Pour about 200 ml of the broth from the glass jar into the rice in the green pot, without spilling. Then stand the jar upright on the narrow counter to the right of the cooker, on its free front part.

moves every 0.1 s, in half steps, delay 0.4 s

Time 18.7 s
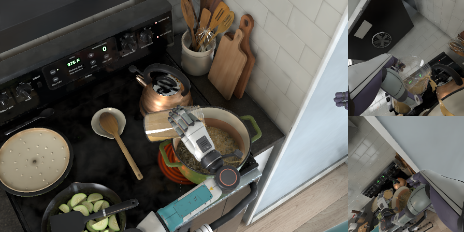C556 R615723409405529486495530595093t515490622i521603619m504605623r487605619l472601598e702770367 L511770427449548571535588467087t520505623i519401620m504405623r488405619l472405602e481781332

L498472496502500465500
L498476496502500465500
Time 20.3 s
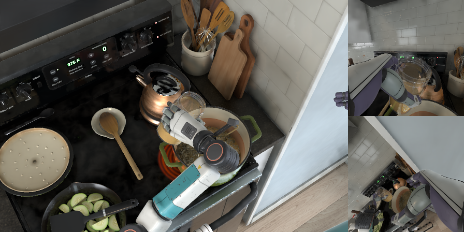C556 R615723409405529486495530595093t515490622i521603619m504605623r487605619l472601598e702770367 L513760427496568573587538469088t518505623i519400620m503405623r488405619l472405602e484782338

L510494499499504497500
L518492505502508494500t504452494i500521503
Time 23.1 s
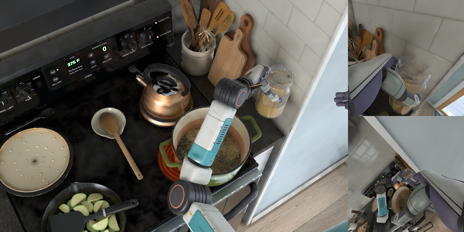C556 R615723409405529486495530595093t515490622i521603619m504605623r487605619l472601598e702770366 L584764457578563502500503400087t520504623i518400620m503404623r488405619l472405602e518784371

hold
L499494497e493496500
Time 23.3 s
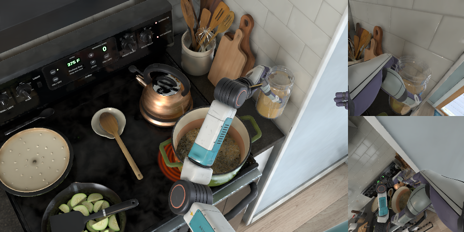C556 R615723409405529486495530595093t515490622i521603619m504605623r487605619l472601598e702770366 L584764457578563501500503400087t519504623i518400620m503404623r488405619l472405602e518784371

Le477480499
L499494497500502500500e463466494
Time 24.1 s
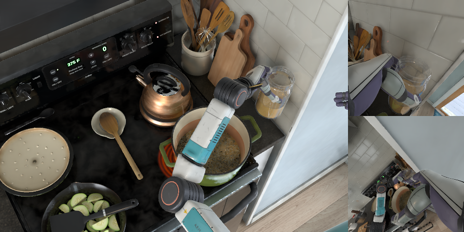C556 R615723409405529486495530595093t515490622i521603619m504605623r487605619l472601598e702770367 L584764457578563501499503400087t519504623i518400620m503404623r488405619l472405602e509776370

hold
hold
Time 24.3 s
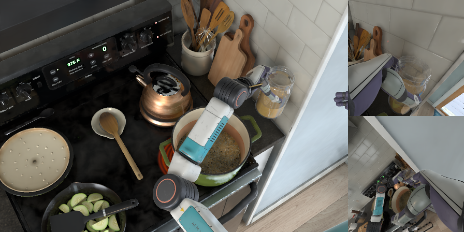C556 R615723409405529486495530595093t515490622i521603619m504605623r487605619l472601598e702770366 L584764457578563501499503400087t519504623i518400620m503404623r488405619l472405602e506771369

L500508500t506454494i500522504m501515500
L500522500
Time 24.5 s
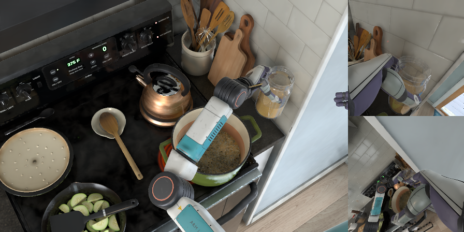C556 R615723409405529486495530595093t515490622i521603619m504605623r487605619l472601598e702770367 L584764457578563501499503400087t519504623i518400620m503404623r488405619l472405602e504768369

L503538502501502498500
L504550505499504497500
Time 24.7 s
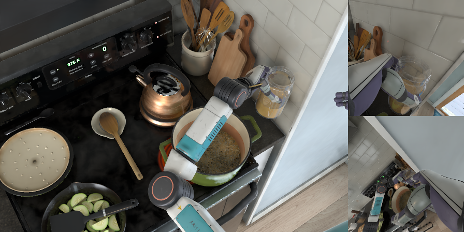C556 R615723409405529486495530595093t515490622i521603619m504605623r487605619l472601598e702770367 L584764457578563501499503400087t519504623i518400620m503404623r488405619l472405602e504769369

L502558501
L501560498t502453494m502513499e498524489
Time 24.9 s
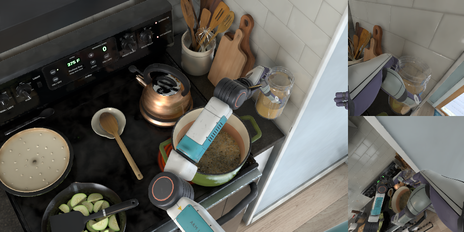C556 R615723409405529486495530595093t515490622i521603619m504605623r487605619l472601598e702770367 L584767457578563501499503400088t520504623i517399620m503405623r488405619l472405602e504770368

L499558497e496522488
L498556499e501524488
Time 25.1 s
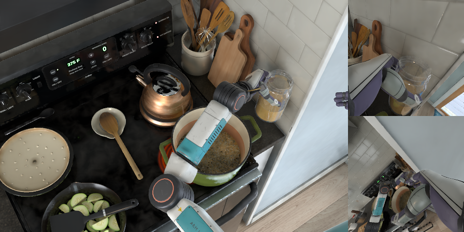C556 R615723409405529486495530595093t515490622i521603619m504605623r487605619l472601598e702770367 L584773458579562500497503400088t521505623i517400620m503405623r488405619l472405602e505773368

L498550499e502524489
L499544497e501520491
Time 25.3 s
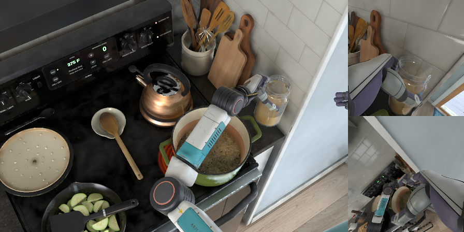C556 R615723409405529486495530595093t515490622i521603619m504605623r487605619l472601598e702770367 L585780458579562499497502400088t521505623i517400620m503405623r488405619l472405602e505776366

L499536497e502516494
L499528497e503512495
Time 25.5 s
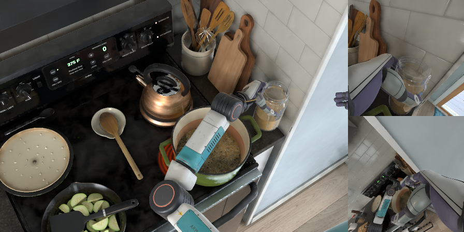C556 R615723409405529486495530595093t515490622i521603619m504605623r487605619l472601598e702770367 L584787458579562499497503400088t519504623i517400620m503405623r488405619l472405602e505779365

L501518498e502508497
L499508497e501504498
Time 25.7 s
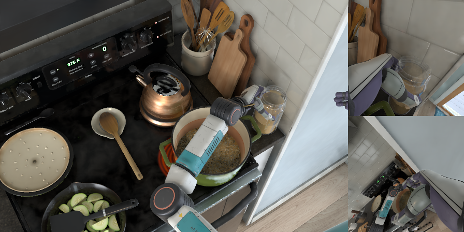C556 R615723409405529486495530595093t515490622i521603619m504605623r487605619l472601598e702770367 L584793458579562499497503400088t519504623i517400620m503404623r488405619l472405602e505781364

L498502499e500502500
L498498499
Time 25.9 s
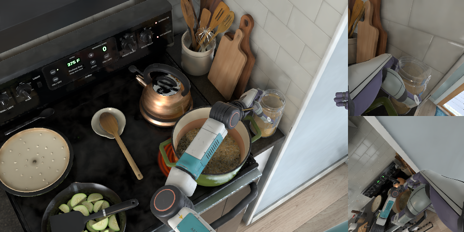C556 R615723409405529486495530595093t515490622i521603619m504605623r487605619l472601598e702770367 L584796458579562499497502400088t519504623i518400620m503404623r488405619l472405602e506783363

hold
hold
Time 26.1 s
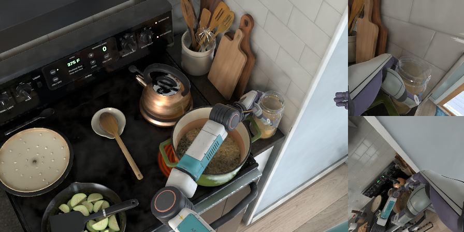C556 R615723409405529486495530595093t515490622i521603619m504605623r487605619l472601598e702770367 L585798458579562499497503400088t519504623i518400620m503404623r488405619l472405602e506784363

L501500498t502476500i501511502m500507500
Lt499500500i499500500m500499500
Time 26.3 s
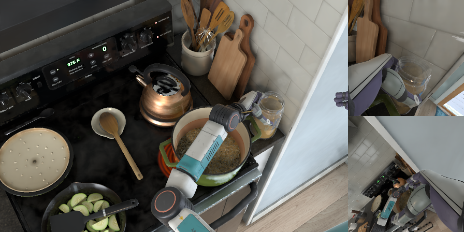C556 R615723409405529486495530595093t515490622i521603619m504605623r487605619l472601598e702771367 L585798458579562499497503400088t519504623i518400620m503405623r488405619l472405602e506784363

Lt500501500i500499500r500499500
Lm500499500l500499500
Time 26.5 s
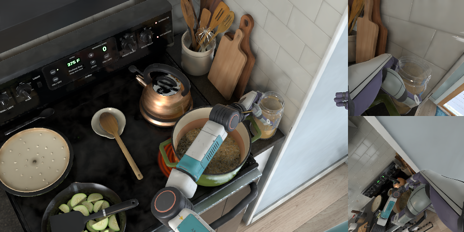C556 R615723409405529486495530595093t515490622i521603619m504605623r487605619l472601598e702770367 L584798458579562499497503400088t519504623i518400620m503405623r488405619l472405602e506784363

Lt501499500i500499500m500499500r500498500l500498499
Lt501499500i500499500m500498500r500498500
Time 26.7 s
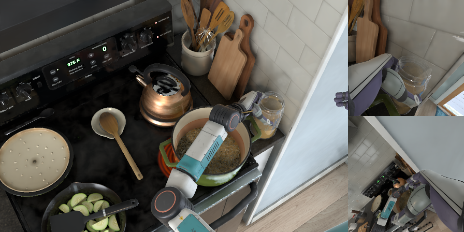C556 R615723409405529486495530595093t515490622i521603619m504605623r487605619l472601598e702770367 L585798458579562500497503400089t519506623i518399620m503404623r488405619l472405602e506784363

Lt501503498i500495498m500494500r500494500l500496498
Lt499506497i502495498m500491499r500493500l500494497
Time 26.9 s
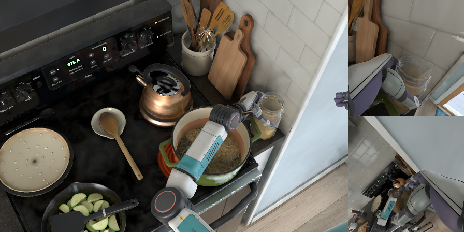C556 R615723409405529486495530595093t515490622i521603619m504605623r487605619l472601598e702770367 L585798458579562500497503400093t518508622i518398619m503404623r488405619l472405602e506784363

Lt498507496m501491498r500493500l501496498
Lt497504498i503499499r500494499l500496498
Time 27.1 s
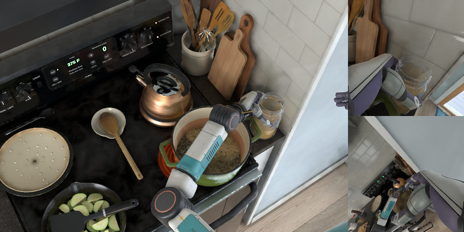C556 R615723409405529486495530595093t515490622i521603619m504605623r487605619l472601598e702771367 L585798458579562499497503400093t518509622i518398619m503403623r488404619l472404601e506784363

L497494498t498502499i502499499m501496498r500494498l500496497
L492486497t499500501m500498499
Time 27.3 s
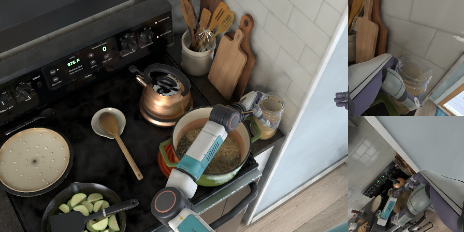C556 R615723409405529486495530595093t515490622i521603619m504605623r487605619l472601598e702771367 L585798458579562499497503400093t519511621i518394618m503398623r488399619l472401600e506784363

L483472496t499502500i500497498m500496498r500495497l500496497
L474456492t499501500l500496497
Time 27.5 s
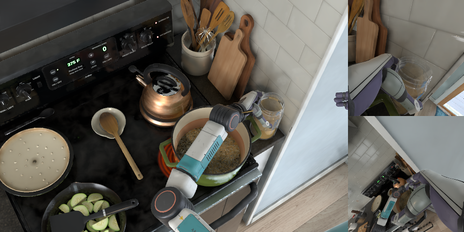C556 R615723409405529486495530595093t515490622i521603619m504605623r487605619l472601598e702771367 L585798458579562499497503400093t517515618i520393618m504393622r488395619l472399599e506784363

L463442487t499502498i500496497m500495497r500495497l500495496
L453434480t498502498i500496498
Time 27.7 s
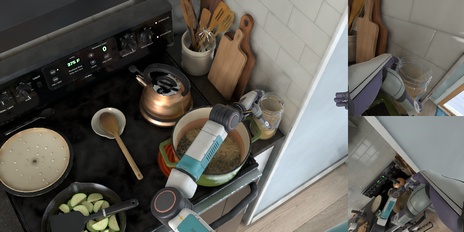C556 R615723409405529486495530595093t515490622i521603619m504605623r487605619l472601598e702771367 L584797458579562499497503400093t516516619i521393617m504391621r488392617l472396597e505783363

L447434472
L442436461500496500500t501501500e450468464
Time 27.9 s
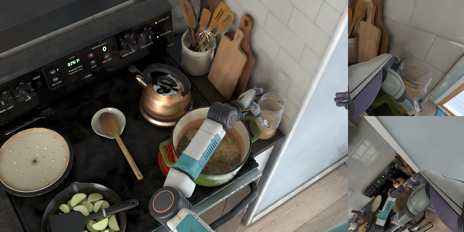C556 R615723409405529486495530595093t515490622i521603619m504605623r487605619l472601598e702771367 L581792457579562499497502400093t515517619i521391616m504389620r488389616l472394595e503781363

L441444455500488500500e441464451
L444454451501478498500
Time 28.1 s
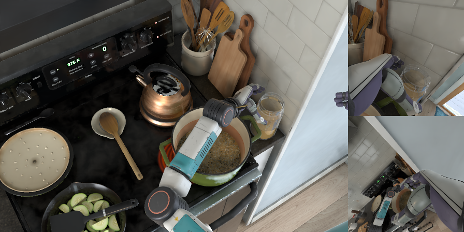C556 R615723409405529486495530595093t515490622i521603619m504605623r487605619l472601598e702771367 L576785455579562500497503400093t514518617i521389614m504387618r487386614l472391593e499778361

L450466449500474500500
L452474449500476500500
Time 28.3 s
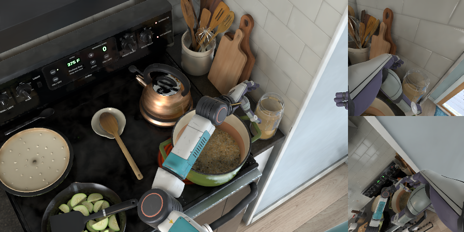C556 R615723409405529485495530595093t515490622i521603619m504605623r487605619l472601598e702770367 L570778451579562501499503400093t514519617i521387614m504386617r487386614l472390593e494775357

L461480457500484500500
L473486468500492500500
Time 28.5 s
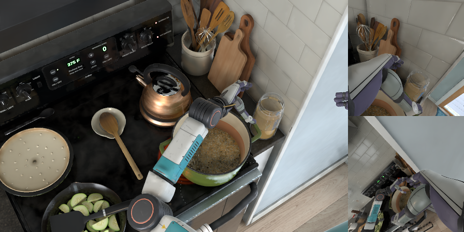C556 R615723409405529485495530595093t515490622i521603619m504605623r487605619l472601598e702770366 L563773446578561508507503400093t515519617i521387614m504386617r487386614l472390593e487771350

L483494482
L493498493
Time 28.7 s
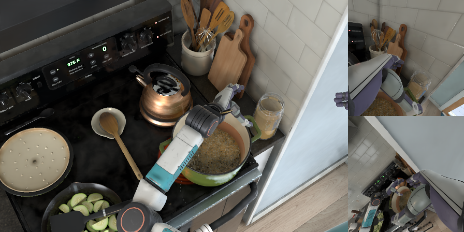C556 R615723409405529485495530595093t515490622i521603619m504605623r487605619l472601598e702770366 L558770441577562515517503402093t515519617i521387614m504386617r487386614l472390593e482768343

L499500497498500499500
hold
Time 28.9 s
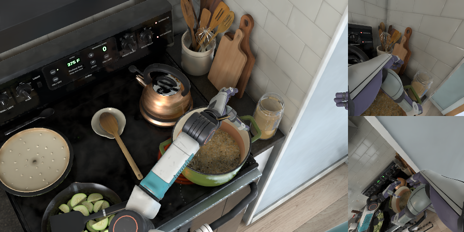C556 R615723409405529485495530595093t515490622i521603619m504605623r487605619l472601598e702770366 L555769437577562518521503402093t515519617i521387614m504386617r487386614l472390593e479766339

L500498500500500500500
hold
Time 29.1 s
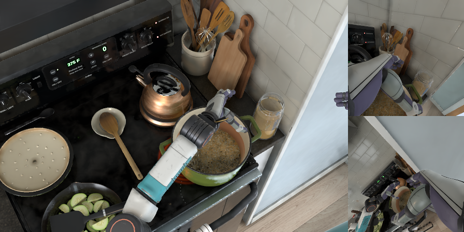C556 R615723409405529486495530595093t515490622i521603619m504605623r487605619l472601598e702770366 L554768436577562518521503402093t515519617i521387614m504386617r487386614l472390593e478765338

hold
L501500503
